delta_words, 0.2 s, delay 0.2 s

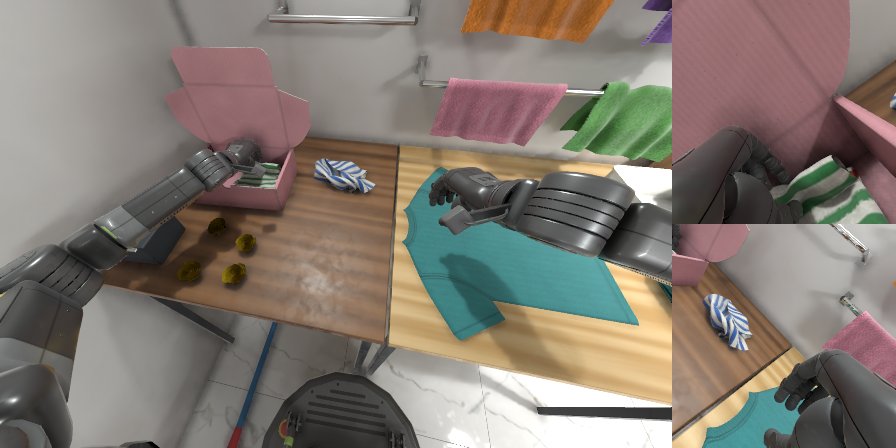R 197 349 304, -4 97 26, -14 -26 96, 27, tips 15 25 124, 21 68 125, 4 68 125, -12 68 121, -27 70 109. L -246 445 582, 6 88 46, -12 47 -88, 8, tips 15 -30 125, 15 -63 125, 6 -43 74, -10 -40 65, -21 -40 59. Base. Head 8 42. Camera 1251, -2 79 62, 100 2 0

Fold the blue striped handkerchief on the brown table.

R right 0 close 1t500501500i500500500m500500500r500500500l499500500 L left 1 up 7 near 1 tipnear 1 close 1t500499499i500500501m500500500r500500500l500500500 B500500500
